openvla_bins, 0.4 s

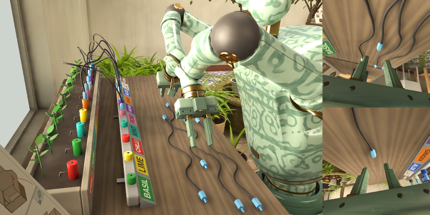R 27 -59 1144, -12 49 86, -98 6 -17, 36. L 109 93 763, 12 95 -28, 98 -7 21, 36. Base. Camera 437, 1 -93 -37

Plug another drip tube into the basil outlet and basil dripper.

130 132 129 131 126 127 84 131 133 129 125 130 127 84 128 128 128
